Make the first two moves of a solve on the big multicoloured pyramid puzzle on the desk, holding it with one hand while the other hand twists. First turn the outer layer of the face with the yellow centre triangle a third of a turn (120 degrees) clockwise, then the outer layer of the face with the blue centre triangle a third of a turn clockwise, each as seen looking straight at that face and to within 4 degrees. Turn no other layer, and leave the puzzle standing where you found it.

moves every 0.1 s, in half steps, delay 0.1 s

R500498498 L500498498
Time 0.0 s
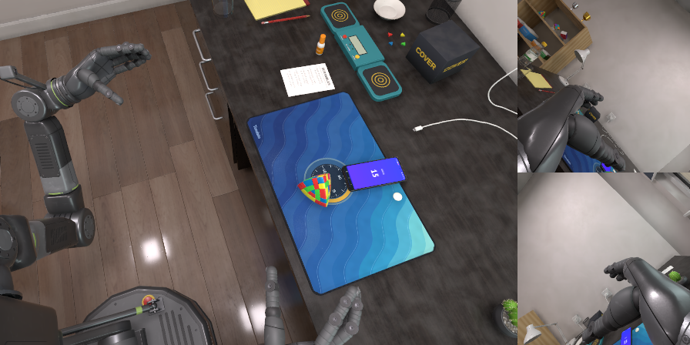C565 R518618260526490596590465472096t515488623i521606624m504606625r487607622l472604602e480685164 L435628362593488467470522407096t515512623i521394624m504394625r487393622l472396602e386696300

hold
Li501500500r500511501l500502501
Li502500500m501500500r500542494l502524507
Li502500500m502500500r502563467l506554496
Lr503549448l507560468
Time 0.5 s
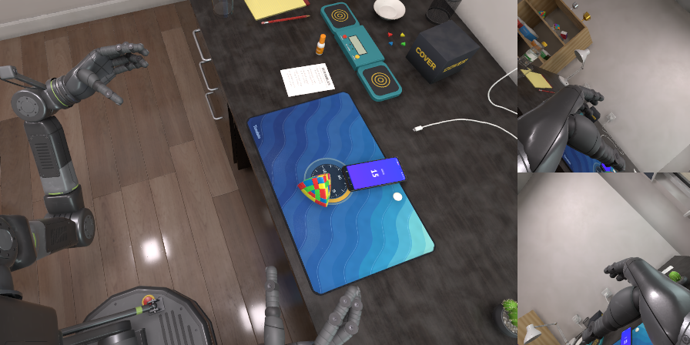C565 R518618260526490596590465472096t515488623i521606624m504606625r487607622l472604602e480685164 L435628362593488467470522407096t515512623i523395624m505394625r488440612l474425609e386696300

Lr502521458l505536455
Ll501510466
hold
Lr500500498l500498495
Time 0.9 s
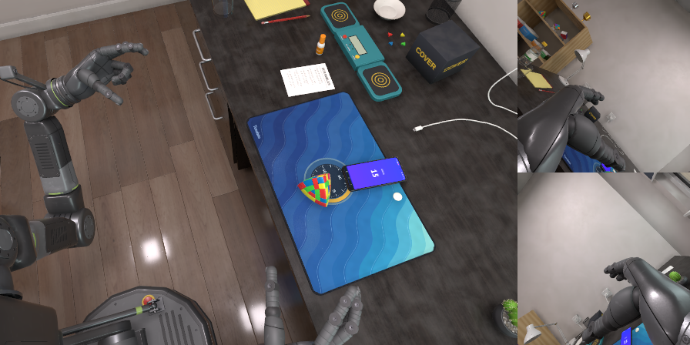C565 R518618260526490596589465472096t515488623i521606624m504606625r487607622l472604602e480685164 L435628362593488467470522407096t515512623i523394624m506394625r490461570l478462564e386696300

Rm500498500 Lr500500498l500499497
Ri498500500m500481499r500489501l500498501 Lr500500498l501500498
Ri496500500m500456485r500458494l502476507 Lr500500498
Ri495500500m502446462r502437467l506446496
Rm502461457r503451448l507440468
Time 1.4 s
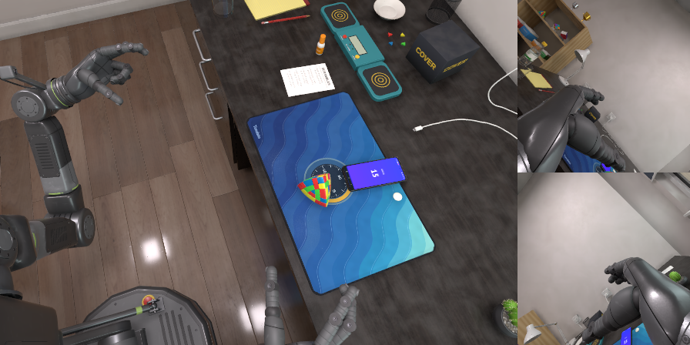C565 R518618260526490596589465472091t515488623i519605624m504582622r487588622l472597606e480685164 L435628362593488467470522407096t515512623i523394624m506394625r490461568l479461560e386696300

Ri498500500m502484471r502479458l505464455 Lr500499499
Rl501490466
Rm500499494
Rm500500495r500500498l500502495
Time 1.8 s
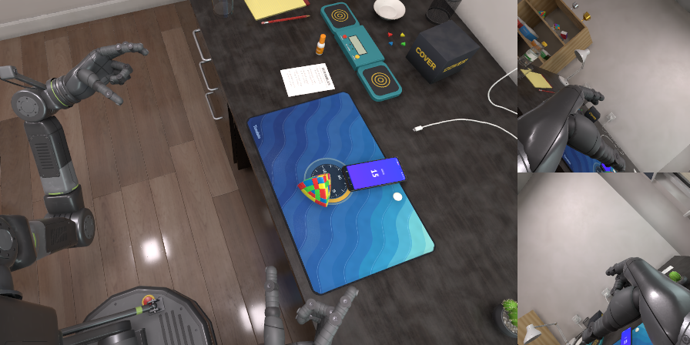C565 R518618260526490596590465472072t515488623i515605624m506544579r490539570l478538564e480685164 L435628362593488467470522407096t515512623i523394624m506394625r490460567l479461560e386696300

Rr500500498l500501497 L502496498
Rr500500498l501500498
R502496498r500500498e512506508 Le498508511
Re519512512 L500496498e497514517
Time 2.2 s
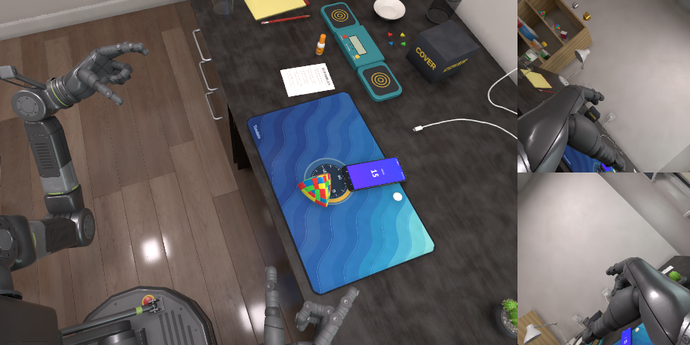C565 R518618260526490596589465472072t515488623i515606624m506544574r490539568l478539560e480685164 L435628362593488467470522407096t515512623i523394624m506394625r490460566l479461560e386696300

Re526518517 Le494520522
R500494498r500501499e529518520 L500494498e495520526
Re534520524 Le494524528
Re539522529 Le494526532
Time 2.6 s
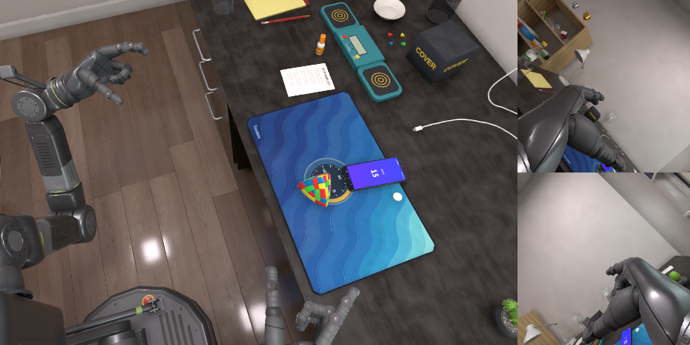C565 R518618260526490596589465472072t515488623i515606624m506544574r490540567l479539560e485689168 L435628362593488467470522407096t515512623i523394624m506394625r490460566l479461560e385700305

Re542526534 L500494498e491528537
Re545526540 Le492530540
Re548526543 Le491530543
Re549524547 Le491528543
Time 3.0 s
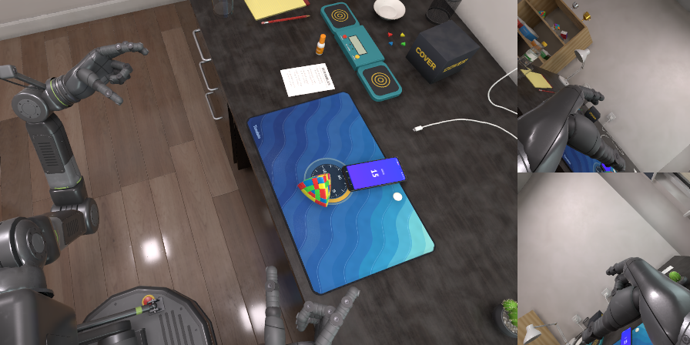C565 R518618260526490596590465472072t515488623i515606624m506544574r490540567l479539560e491693173 L435628362593488467470522407096t515512623i523394624m506394625r490460566l479461560e383705311

Re549522549 Le491526543
Re548520553 Le493524542
R497496496e548518555 Le493524542
Re547516558 Le493522542
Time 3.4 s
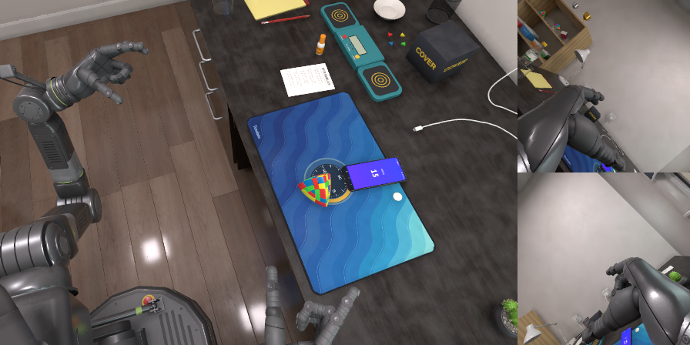C565 R518618260526490596590465472072t515488623i515606624m506544574r490540567l479539560e503698184 L435628362593488467470522407096t515512623i523394624m506394625r490460566l479461560e381711321

Re546512556 Le495520542
Re545510556 L497498496e497520542
R499498496e545506556 Le497518542
Re543504558 Le496516540
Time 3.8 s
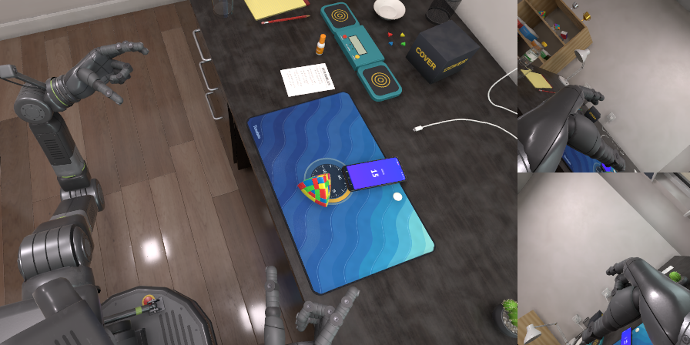C565 R518617260526490596590465472072t515488623i515606624m506544574r490540567l479539560e512700195 L435628362593488467470522407096t515512623i523394624m506394625r490460566l479461560e380714329

R500498498e543500556 Le498514541
R500498498e535498548 Le501512535
Re526498535 L500498498e501510526
R497498496e516500525 Le501508516
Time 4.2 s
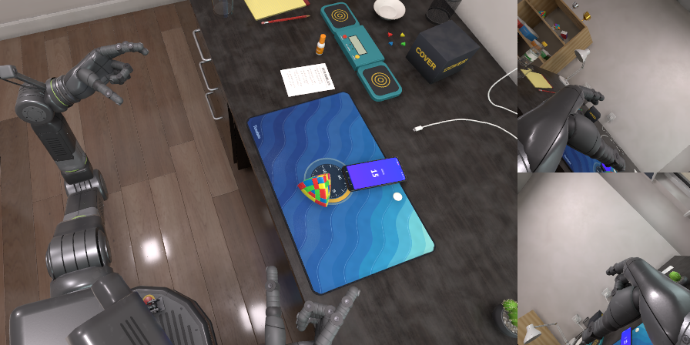C565 R518618261526490596590465472072t515488623i515606624m506544574r490540567l479539560e518700203 L435628362593488467470522407096t515512623i523394624m506394625r490460566l479461560e380716335

Re510502516
R500502498 L499500496
hold
hold
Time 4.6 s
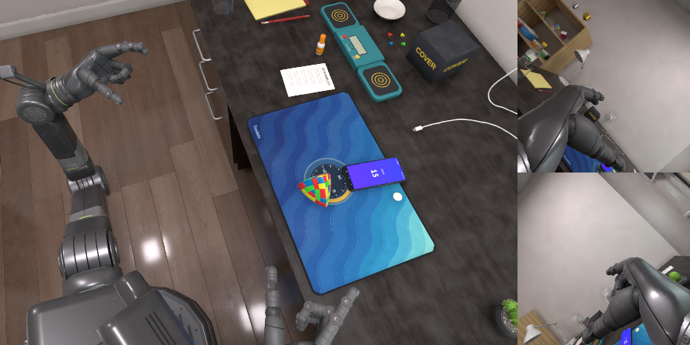C565 R518618260526490596589465472072t515488623i515606624m506544574r490540567l479539560e520699207 L435628362593488467470522407096t515512623i523394624m506394625r490460566l479461560e380717338

hold
hold
hold
hold
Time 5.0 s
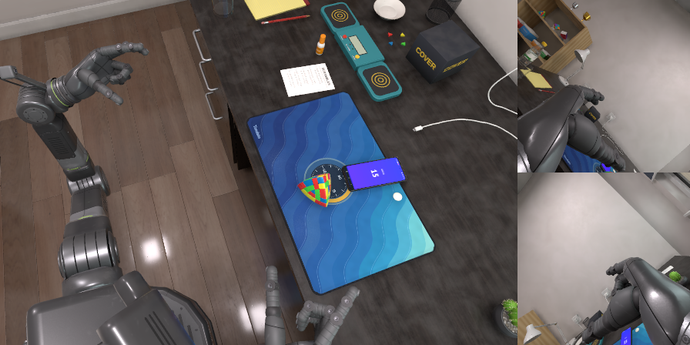C565 R518618261526490596589465472072t515488623i515606624m506544574r490540567l479539560e520700206 L435628362593488467470522407096t515512623i523394624m506394625r490460566l479461560e380717337

R512512516487494505500t500505501i500495501e520486477 L511502496t500495501i500509501m500506500
R525526533473488508500t500511502i500490502e537470453 L519504494t500489501i500514501m500511500
R538534545465486509500t500512501i500488501e544458436 L517504494t500489501i500513500m500512500
R538536545463486510500t500512500i500487500e539452433 Lt500487500i501511500m500512500
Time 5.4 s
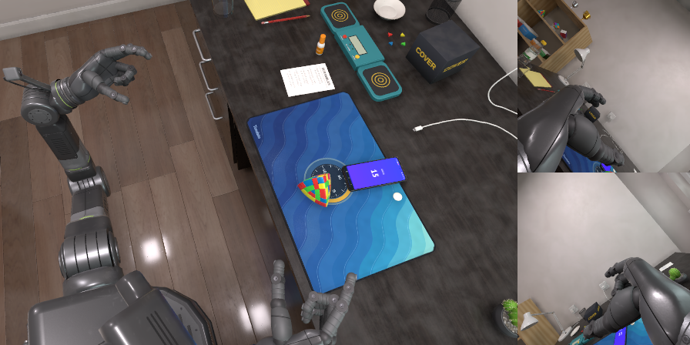C565 R522623266520504598592465482057t515498625i515595626m506544574r490540567l479539560e525695199 L438629362593488466470522407081t515502624i523408625m506404625r490460566l479461560e380718337

R534538546463484510500t500510500i500489500e531446436 L499498496t500488500i501512500m500512500
R535542548462484512500t500511500i500489500e526446439 Lt500488500i500513500m500512500
R537544547464484512500t500505500i500495500e521450453 Lt500488500i500512500m500512500
R537544547464486512500t500503500i500496500e515448464 Lt500489500i500505500m500512500
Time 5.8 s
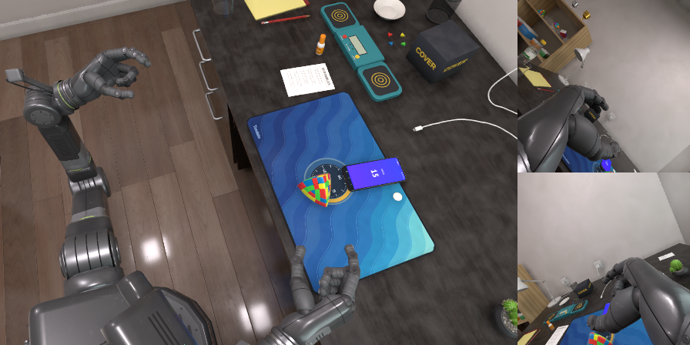C565 R529631276509529595595470500038t515510625i515582625m506544574r490540567l479539560e530685188 L438629361593487467470522407051t515487624i524424625m506420625r490460566l479461560e380718337

R537548549463486510500t500503500e512454477 Lt500490500i500505500m500505500
R537548549463486510500e505462495 Lt500498500m500505500
R535552550461484510500t500502500i500497500r500500499 Lt500497500
R535554550464484512500t500509499i500489499m500500498r500500498l500501498 Lt500497500i500502500r500500499
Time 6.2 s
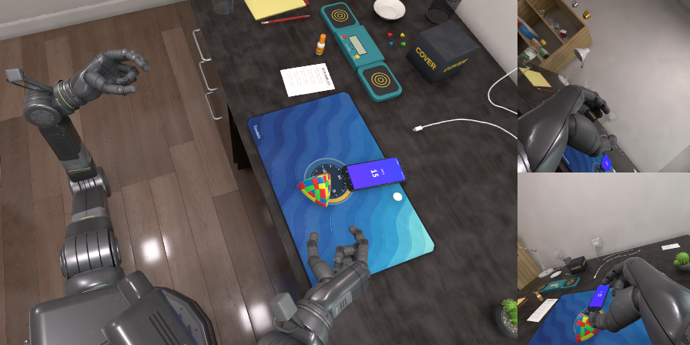C565 R535641284499549587597477513034t515513625i515580626m506544574r490540567l479539560e532679186 L438629361593488467470522407037t515480624i524428625m506427625r490460566l479461560e380718337

R535554552464484512500t500501500i500498500m500499500r500500499l500501500 Lt501489498i499506499m500506498r500500497l500499498
R535558552463486510500i500504500m500500501 Lt500498500i500501500m500501500r500500499l500499500
R535560552463486510500m500500501r500500501l500500501 Lt500502500i500498500m501499500r500500501
R533558548467486509500 Lt499505501l500500501
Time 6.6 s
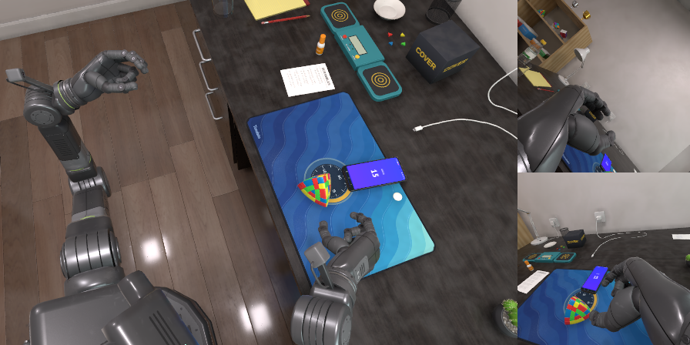C565 R541653294487569572596490528031t515515625i515578625m506543574r490540565l479540559e531675192 L438629361593488467470522407028t516474624i523431625m506431625r490460565l479460559e380718337

R523538530479492507500
hold
hold
hold
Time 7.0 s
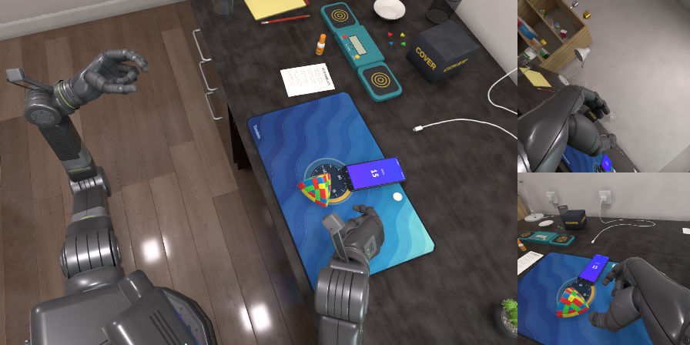C565 R545660299480576562594498533033t515514625i515580625m506543574r490540566l479539560e529673198 L438629361593488467470522407034t515478625i524429625m507429625r490460566l479461560e380718337

R500498498500500500500
hold
hold
hold
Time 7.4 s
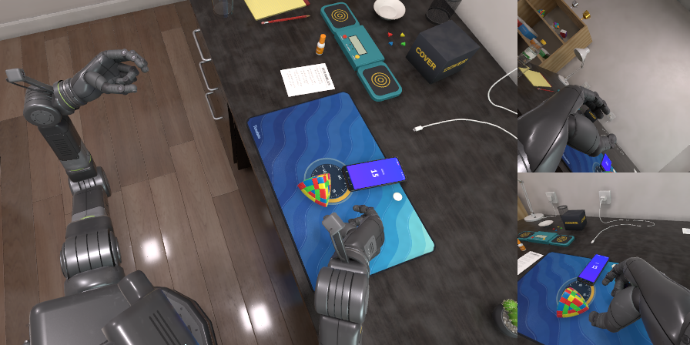C565 R545660299480576561594498533033t515514625i515580625m506543574r490540566l479539560e529672198 L438629361593488467470522407034t515478625i524429625m507429625r490460566l479461560e380718337

R497496496
R497494496 L497494496
hold
R499496496
R499498496
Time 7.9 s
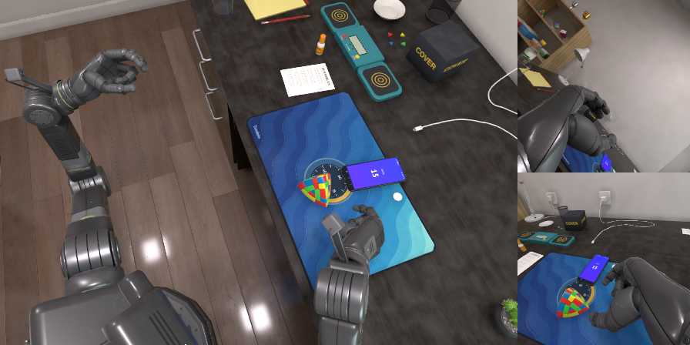C565 R545660299480576561594498533033t515514625i515580625m506543574r490540566l479539560e529672198 L438629361593488467470522407034t515478625i524429625m507429625r490460566l479461560e380718338

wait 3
L500498498
L504500501498502500500
L509504504496504501500
L514508507494508501500e513504503
L516512509492510502500e520506506
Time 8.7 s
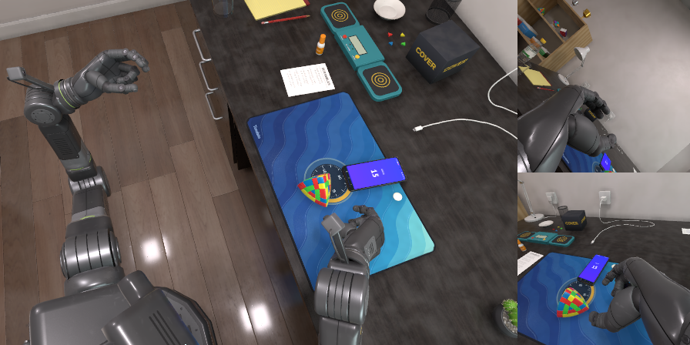C565 R545660299480576561594498533033t515514625i515580625m506543574r490540566l479539560e529672198 L439629362593487466469521407034t515478625i524429625m507429625r490460566l479461560e380718338

L521514510490510502500e524506507
L527516513490512502500e524506507
L533518513488514502500e526504509
L539520512487518505500e531504510
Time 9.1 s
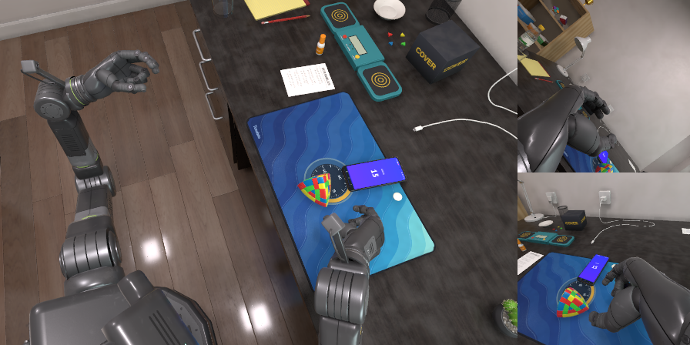C565 R545660299480576561594498533033t515514625i515580625m506543574r490540566l479539560e529672198 L444633365590486459461514409034t515478625i524429625m507429625r490460566l479461560e386719339

L545522511485520505500e533504511
L551524510485522505500e537504513
L559528508483524508500e541504512
L564526505483526508500e544502513
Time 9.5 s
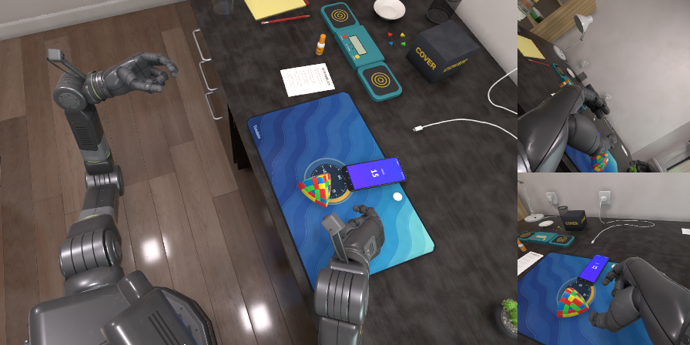C565 R545660299480576561594498533033t515514625i515580625m506543574r490540566l479539560e529672198 L451637366585485450450505414034t515478625i524429625m507429625r490460566l479461560e391720341

L569524498481528508500e546498513
L576526492481530508500e550500514
L581524487480532510500e552496514
L586522482480534512500e556492515
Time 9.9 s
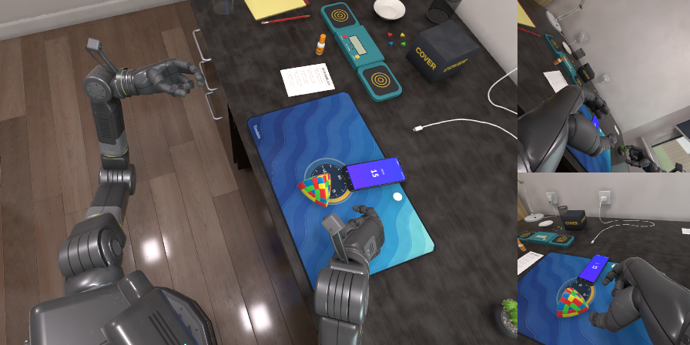C565 R545660299480576561594498533033t515514625i515580625m506543574r490540566l479539560e529672198 L466643366573481435432490427034t515478625i524429625m507429625r490460566l479461560e402720344

L586518474481534514500e556488515
L589518465481536516500e558486514
L590518461481536518500e558484514
L592516454484538520500e560478514
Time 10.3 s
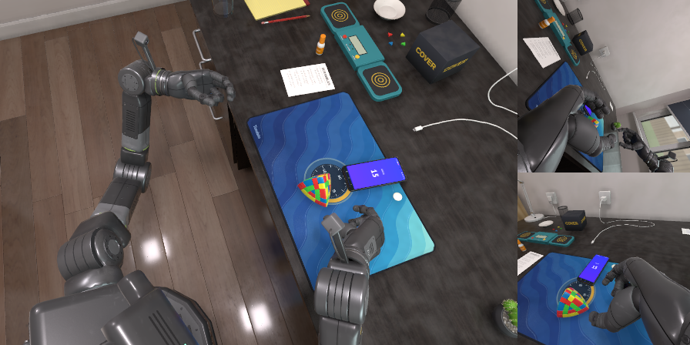C565 R545660299480576561594498533033t515514625i515580625m506543574r490540566l479539560e529672198 L481647361560478423420476444034t515478625i524429625m507429625r490460566l479461560e411718346

L591514448486538521500e560474514
L588512443487536523500e560470514
L585512437489534527500e560468512
L582512436492534528500e560462512
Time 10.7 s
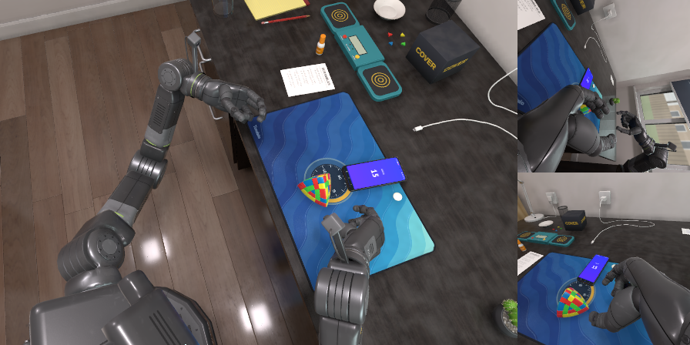C565 R545660299480576561594498533033t515514625i515580625m506543574r490540566l479539560e529672198 L498650352542477412414460469034t515478625i524429625m507429625r490460566l479461560e422713349

L578512432494532530500e557458510
L572514434496530531500e555454509
L564514435499528533500e551452508
L558514437503526534500e548448506
